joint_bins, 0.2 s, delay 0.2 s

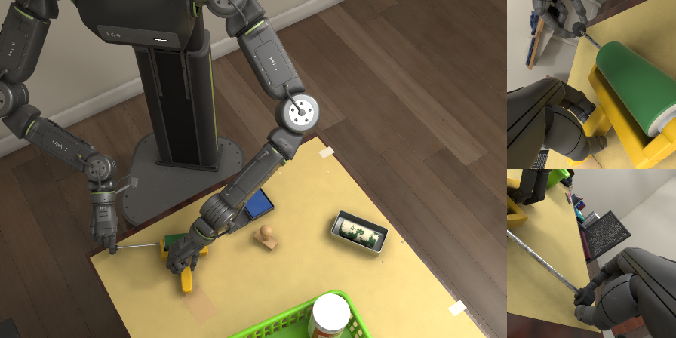R joints 44 26 -88 92 -14 -56 81, 527 -24 783, 35 1 -94, 90 29 34, 11, tips 13 23 104, 13 56 105, 6 38 52, -8 34 48, -18 35 43. L joints 44 42 -73 81 70 -28 -50, 552 167 771, 37 10 -92, -28 96 0, 17, tips 12 -24 104, 19 -54 105, 5 -55 105, -8 -35 48, -18 -34 44. Torso joints 762. Base. Camera 1068 397 2107, -52 -6 -85, -14 99 1

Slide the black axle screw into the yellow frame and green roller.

128 128 128 128 128 128 128 0 128 128 128 128 128 128 128 128 128 128 128 128 128 128 128 128 128 128 128 128 128 128 7 128 128 128 128 128 128 128 128 128 128 128 128 128 128 128 128 128 128 128
